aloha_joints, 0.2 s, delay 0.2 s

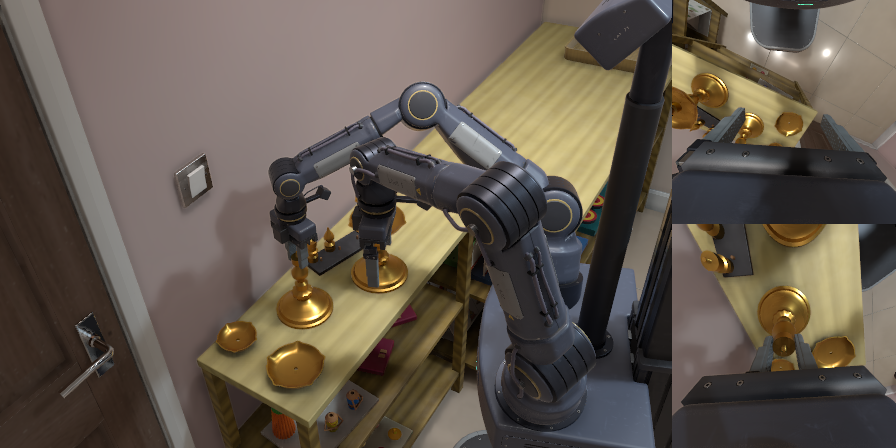R joints -2 56 17 65 -36 70 -27, 600 -119 942, 0 0 -100, -82 58 0, 30. L joints -39 22 -1 98 -16 74 44, 375 25 1101, 0 0 -100, 0 100 0, 110. Torso joints 539. Base. Camera 156 971 1970, 24 -74 -62, -97 -24 -7
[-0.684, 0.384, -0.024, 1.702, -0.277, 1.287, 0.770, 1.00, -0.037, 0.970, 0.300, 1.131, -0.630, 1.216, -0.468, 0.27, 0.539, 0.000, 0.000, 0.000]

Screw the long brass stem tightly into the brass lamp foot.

[-0.684, 0.384, -0.024, 1.701, -0.277, 1.288, 0.770, 1.00, -0.129, 0.955, 0.117, 1.133, -0.480, 1.170, 0.328, 0.00, 0.539, 0.000, 0.000, 0.000]
